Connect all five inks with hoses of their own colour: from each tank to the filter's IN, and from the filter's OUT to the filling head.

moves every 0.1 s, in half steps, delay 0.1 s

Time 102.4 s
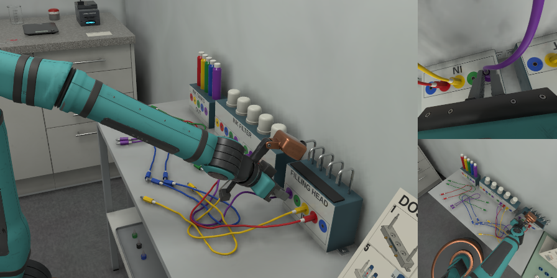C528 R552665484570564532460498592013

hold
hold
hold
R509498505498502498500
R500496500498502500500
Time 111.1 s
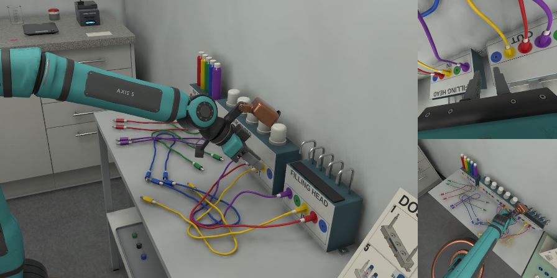C528 R536653502572568510487500599026

R436496609502546502500
R431496616502550502500
R426496622502550502500
R425498625501552504500
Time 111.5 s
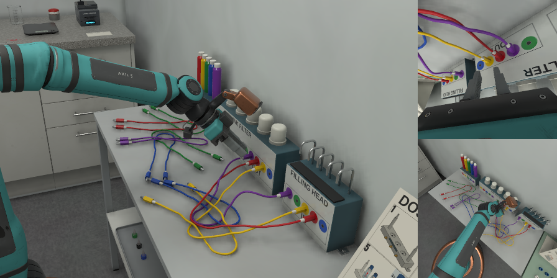C528 R527652519572569492511500599026

R423500627501552504500
R423508625501552504500
R423518625501550504500
R429530616501548504500
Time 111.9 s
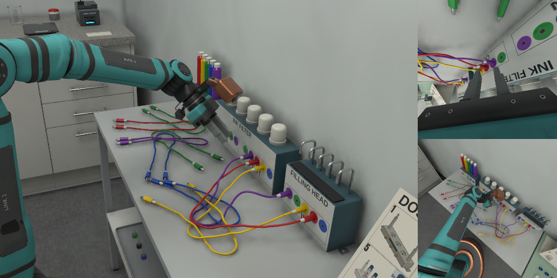C528 R515653539566570474537500593026

R436540603501542504500
R449544582501534504500
R460540561501526504500
R473528539501518504500
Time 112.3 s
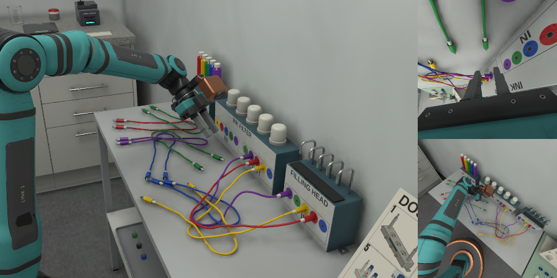C528 R506659554558571461556500583026

hold
hold
hold
hold
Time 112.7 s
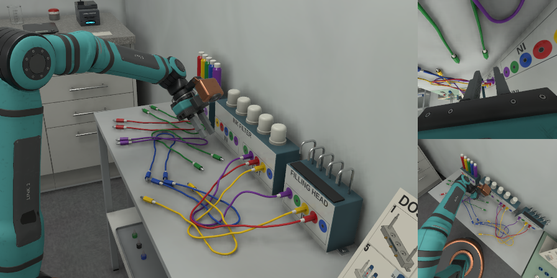C528 R503662558554572458561500579026

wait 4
R507510491500502498500
R518524484
R530548474499504496500
R538564469499504496500
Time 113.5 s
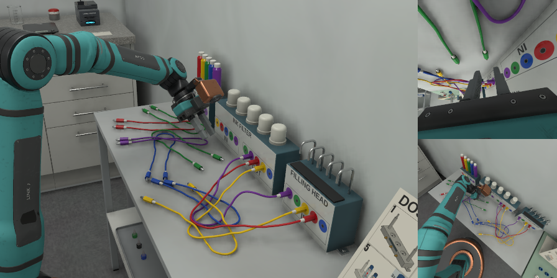C528 R504663558554572457562500579026

R534564470497504496500
R523556479
R514542486
R505532491
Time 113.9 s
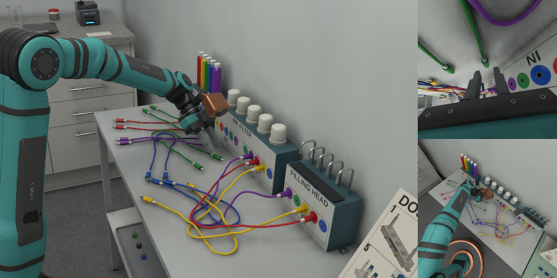C528 R510673554555571455563500577026

R503524494
R500516498
R500508498
hold
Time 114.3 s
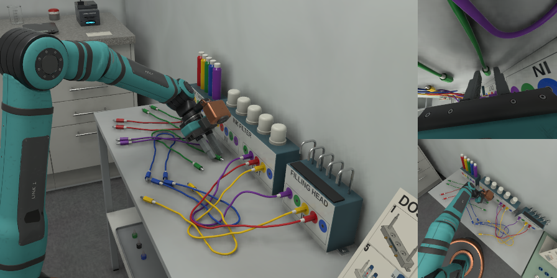C528 R510677553555570455563500577026

hold
R498498498500502500474
hold
hold
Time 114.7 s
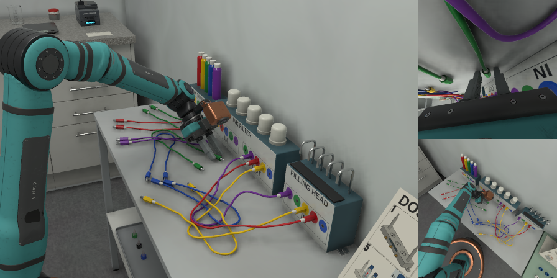C528 R511678553555570455563500577022

hold
hold
hold
R499470494500494500500
R499444490500486500500
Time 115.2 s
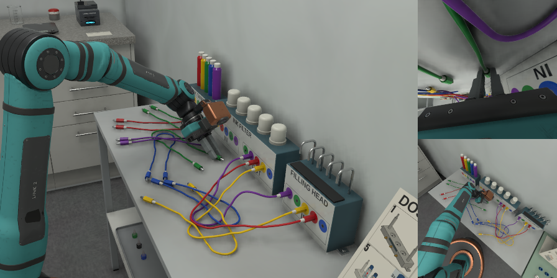C528 R510678553555570454564500577013

R500414482500474500500
R499400474502464500500
R500400470502454498500
R500408466502450498500
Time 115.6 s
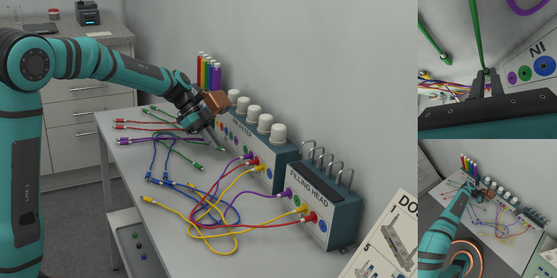C528 R511666550560570462553501585013

R500424466500448498500
R500442466500448498500
R500460466500448498500
R500476466500448498500
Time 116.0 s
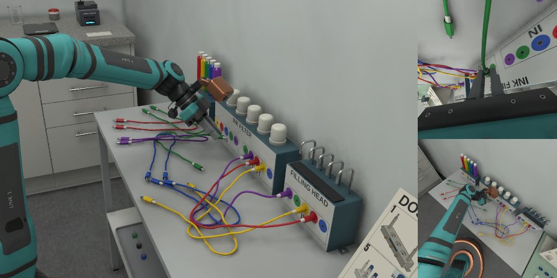C528 R511655545568570480528500596013

R500488466500448500500
R500496466500448500500
R500500466502448500500
R500502466502448500500
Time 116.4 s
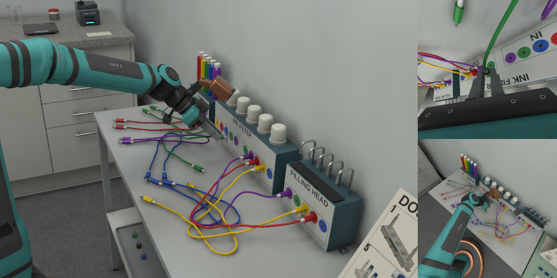C528 R511654541571570499501501600013

R502506466502450500500
R508510469500450498500
R525518481500456498500
R543526493500464498500
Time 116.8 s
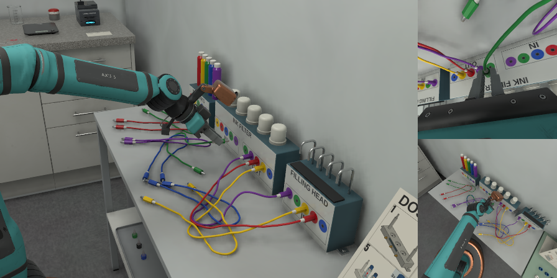C528 R512655536569570518474500597013

R552528505500476498500
R549526510
R531518508500494500500
R516508504
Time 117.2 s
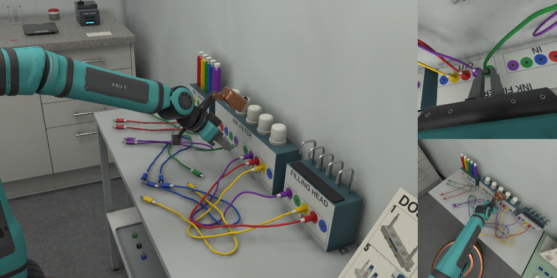C528 R519660536566570527461500592013

hold
R500498500
hold
hold
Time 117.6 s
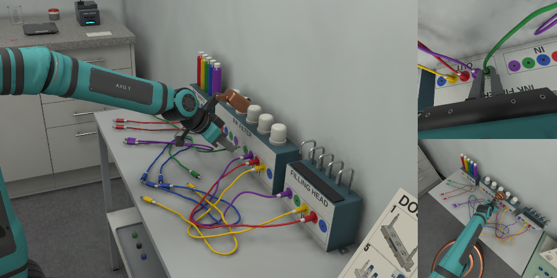C528 R521661537566570528461500592013

hold
hold
R498498500
hold
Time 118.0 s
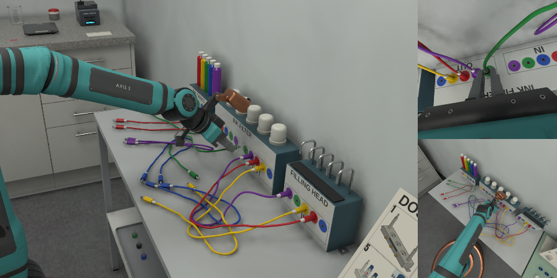C528 R521661537566570528461500592013

hold
R498498500
hold
hold
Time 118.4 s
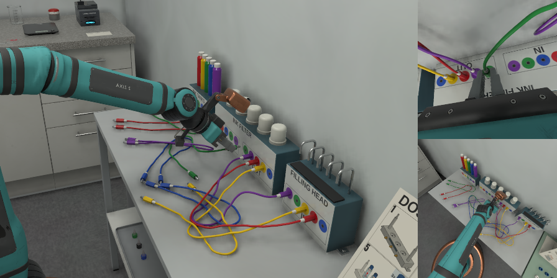C528 R521661537566570528461500592013

R504512501504500501500
R510524503508500503500
R515528506511500506500
R519520509513500506500
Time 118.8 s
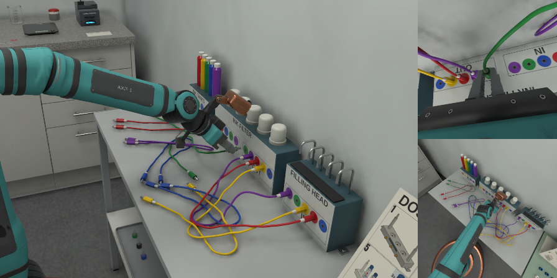C528 R522663537565570529461498592013

R521508509515498506500
R521502509514500504500
R523500509510500503500
R523498509506500501500
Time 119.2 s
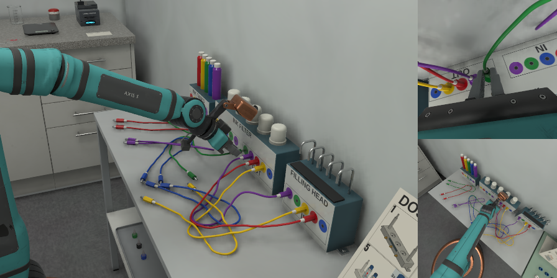C528 R525665539563570535461490592013

R523498509502500498500
R525498511499500494500
R527500512495500491500
R525500511491500489500
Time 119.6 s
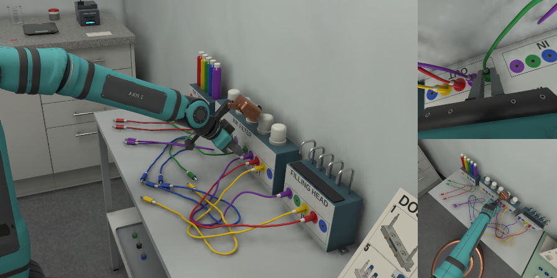C528 R527665540563570535461489592013

R525500511491500489500
R525500511491500489500
R525500509491500489500
R523500509493498491500
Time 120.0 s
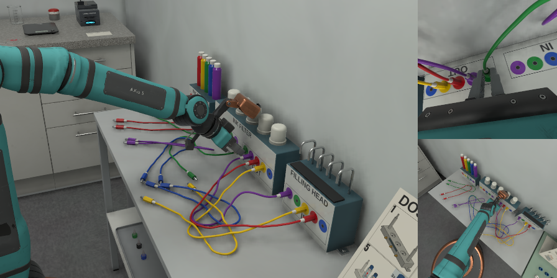C528 R528665540565570530461496592013

R523500509
hold
R521500507501500494500
hold
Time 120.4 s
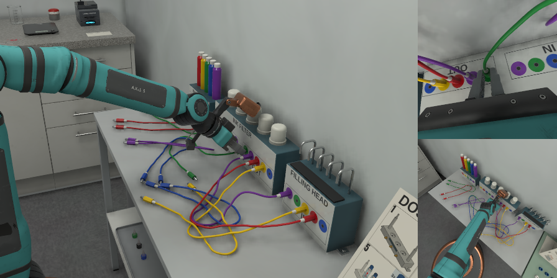C528 R528665540566570528461500592013

hold
hold
R508498503501500496500
R498496498500500498500
R496496498500500500500
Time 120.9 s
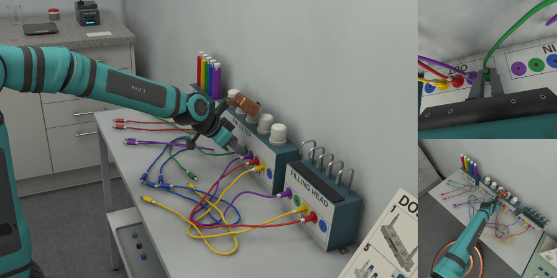C528 R528665540566570528461500592013

hold
hold
hold
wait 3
R496496498500500500513
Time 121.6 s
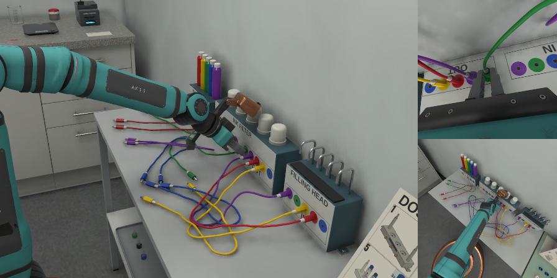C528 R528665540566570528461500592013

hold
hold
hold
R494486497
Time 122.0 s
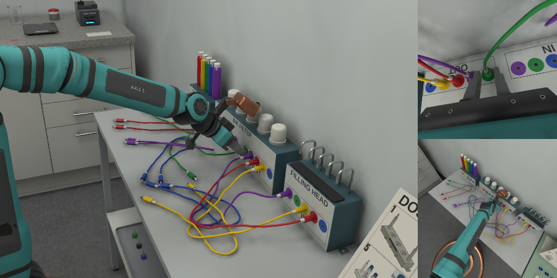C528 R528665540566570528461500592026

R483462494500504500500
R467440490500512500500
R449430487500526502500
R439440486500538502503
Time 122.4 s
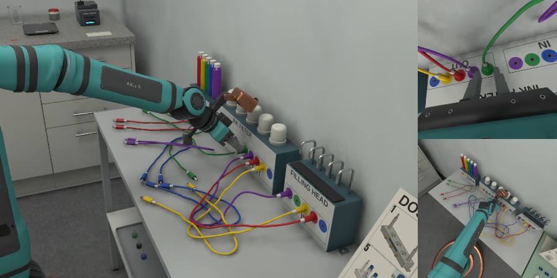C528 R525660539566570526464500593026

R437456486500548502500
R439474488500552502500
R441484490499554504500
R442490493499554504500
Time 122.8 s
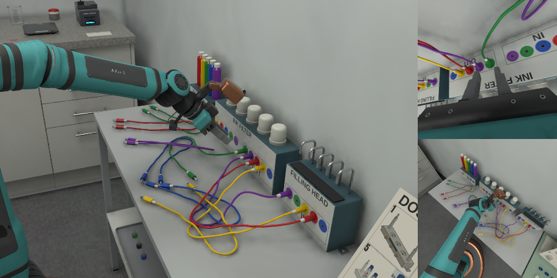C528 R516653538569571510487499599029

R442492493499554504500
R443494491499554504500
R441496490499554504500
R441496490499554504500
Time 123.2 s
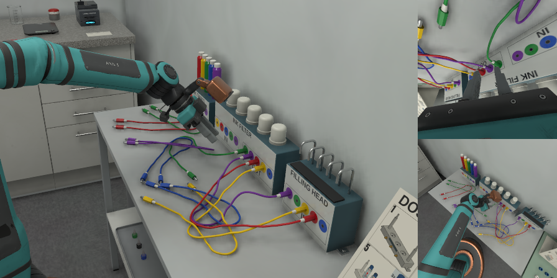C528 R507652537568573490516499599029

R440498492499554504500
R440498492501554506500
R440500492501554506500
R440500492501554506500
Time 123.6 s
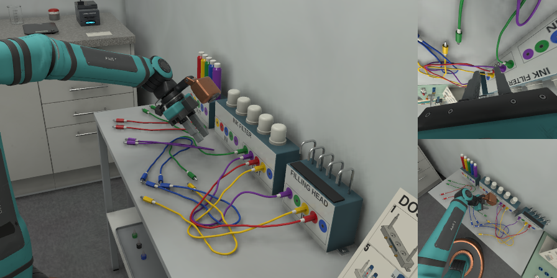C528 R498652535561574472543499590029

R441500490501554504500
R441500490501554504500
R441498490501554504500
R443498491503554504500
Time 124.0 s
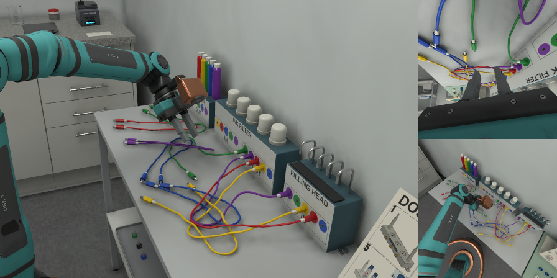C528 R490652534549575457567499574029

R441498490503554504500
R441500490503554504500
R441500490503554504500
R443504491503554504500
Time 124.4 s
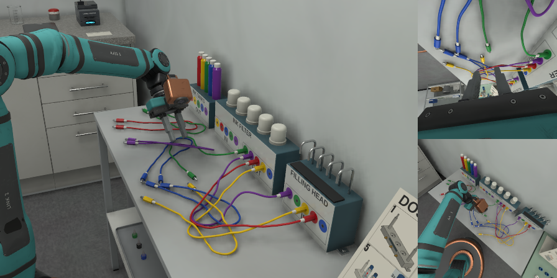C528 R481652533534577446585499553029

R443506491503554504500
R442512493503554504500
R440520492504554502500
R440526492504554502500
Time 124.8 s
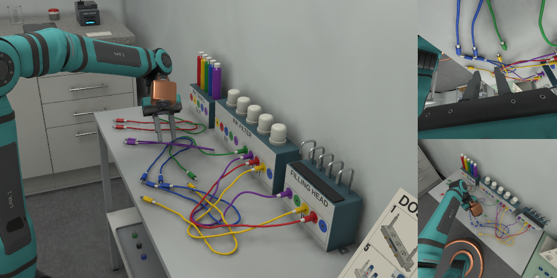C528 R472653532517578440596499526029

R441530490504554502500
R445530491504552502500
R449528491504546502500
R457524492504540501500
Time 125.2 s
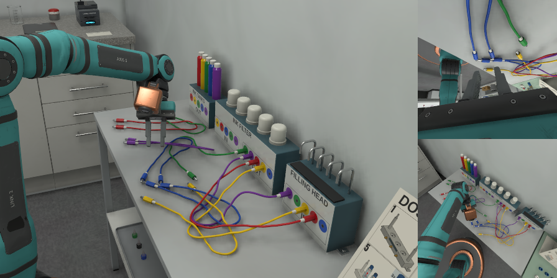C528 R463658531499580440600499498029

R467518494504530501500
R476512495502522500500
hold
hold
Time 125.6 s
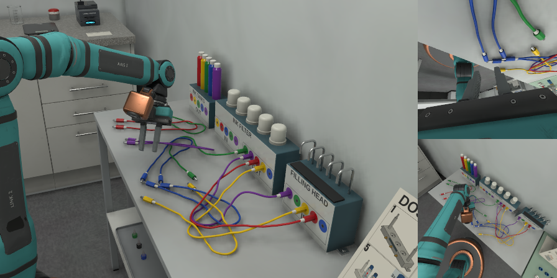C528 R458661530490581442598500482029

hold
hold
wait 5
R498510486496500501500
R495526475490498503500
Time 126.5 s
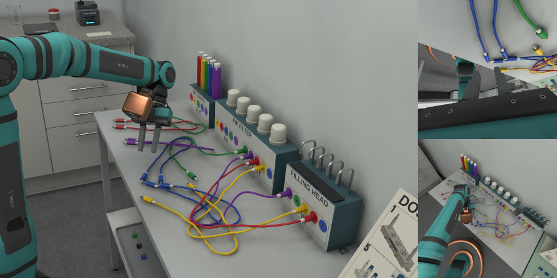C528 R458662530488580442598500481029

R493548461483498504500
R492564453477496503500
R491564457479498503500
R494556467486498502500
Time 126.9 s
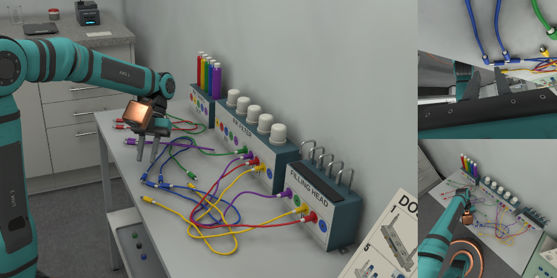C528 R457669525488575435598500482029

R496542481
R497532490496500501500
R499522494
R499516496498500500500
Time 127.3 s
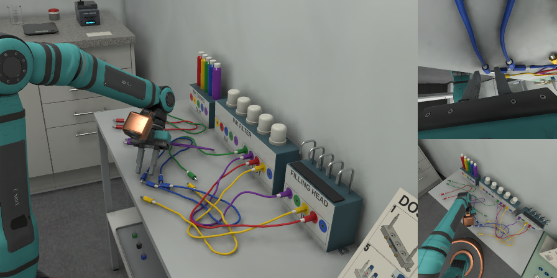C528 R456676522487571431598500482029

hold
hold
hold
R498498498500500500471
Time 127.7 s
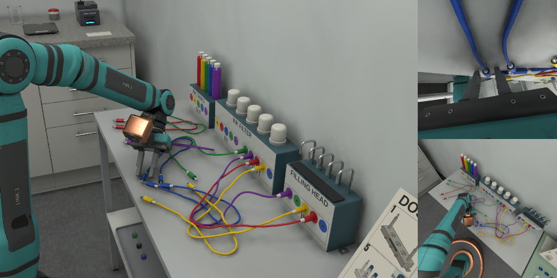C528 R456678522487571430598500482029

hold
hold
hold
hold
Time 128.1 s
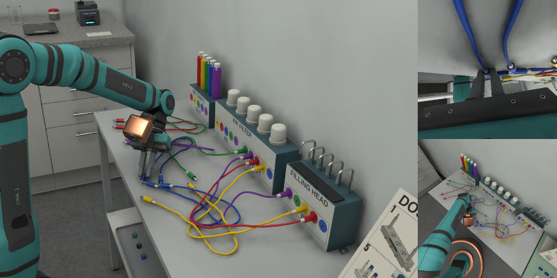C528 R456678522487571430598500482013

hold
R507456507500488500500
R516414514502476500500
R525386523502462500500
R529384528500454500500
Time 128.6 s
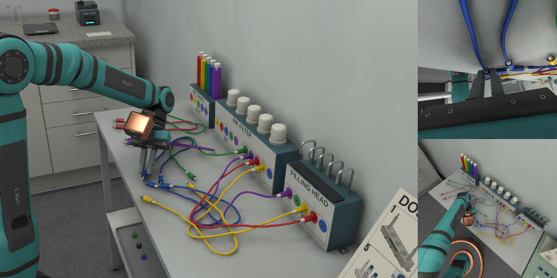C528 R457674523490571430599500487013

R532392532500450498500
R534398535498448498500
R534404535500446498500
R534412535500446500500
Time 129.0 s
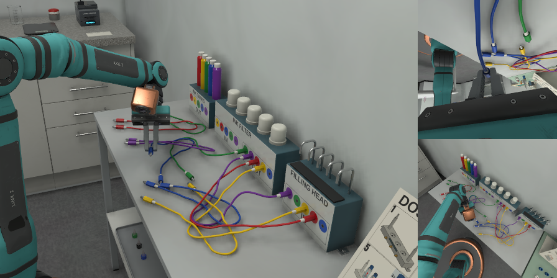C528 R462657528508571430599500511013

R534426535500446500500
R534442535500448498500
R534460535500448498500
R534478535500446498500
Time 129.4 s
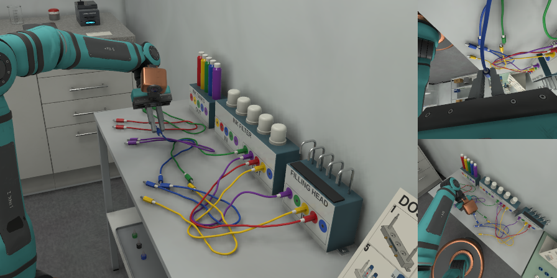C528 R468645533527571435592501539013

R534488533500446500500
R534494533500446500500
R534496533502446500500
R534498535502446498500
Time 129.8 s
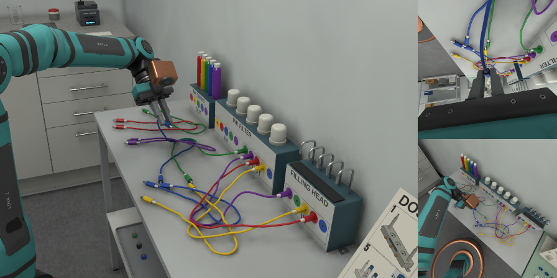C528 R473642539544571445578501563013

R534498535502446498500
R534498535502446498500
R534498535502448500500
R534498535502448500500
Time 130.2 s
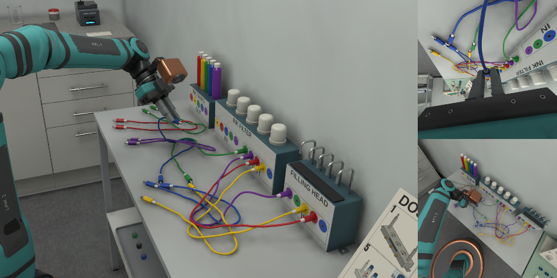C528 R478642544558571460557500582013

R534498535502448500500
R534500535502446498500
R534506535502446498500
R534514535502446498500
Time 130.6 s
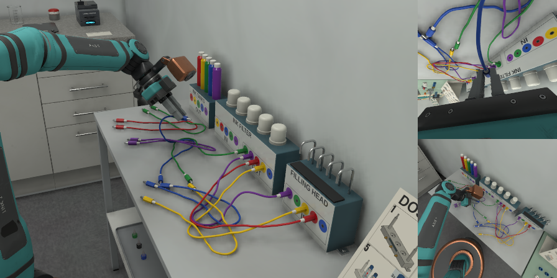C528 R484642550566571477532501595013

R534522533500446500500
R534528535500446500500
R534534533502446500500
R534540535502448500500
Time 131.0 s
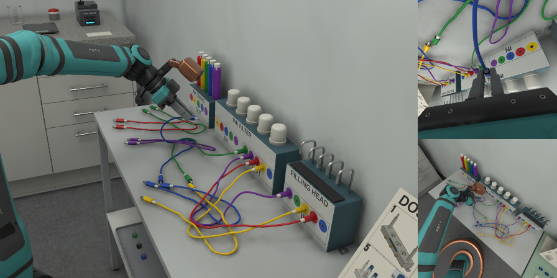C528 R489645556570571497504501600013

R538542535502448500500
R542546538502448500500
R553548539502456498500
R564546538502466498500
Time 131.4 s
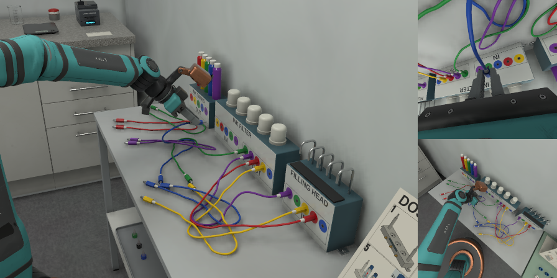C528 R495652562568572516476501597013

R562542532502478500500
R555534525
R534518517
hold
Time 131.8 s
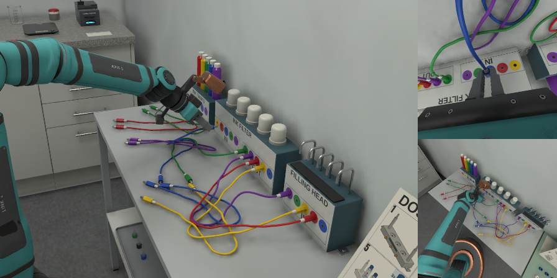C528 R504659567564571527461500592013

R506500501
R500498498
hold
hold
R506512501504500501500
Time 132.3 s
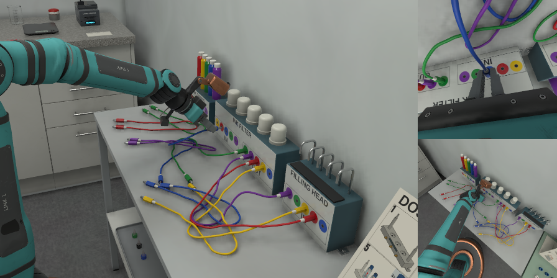C528 R507661568564571528460500592013

R512524504508500503500
R517528506512500504500
R519520509514500504500
R521510507513500506500
